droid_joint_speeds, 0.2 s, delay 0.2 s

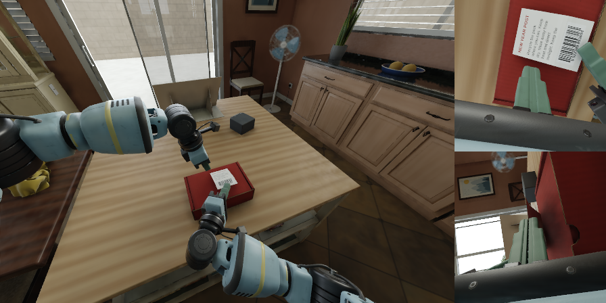R joints 57 1 -72 97 125 96 -19, 515 2 109, 95 -29 -14, -17 -6 -98, 0. L joints 123 27 -101 90 95 -66 -6, 571 74 155, 12 -23 -96, -93 -37 -3, 0. Torso joints 389. Base. Head 0 42. Camera 204 0 559, 74 0 -67, 0 -100 0

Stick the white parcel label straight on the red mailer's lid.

[-0.02, 0.01, -0.02, -0.03, -0.02, -0.01, 0.05, 1.00, -0.16, -0.24, -0.08, -0.26, -0.09, 0.15, 0.00, 1.00, -0.008, 0.000, 0.000, 0.00, 0.00, 0.00]
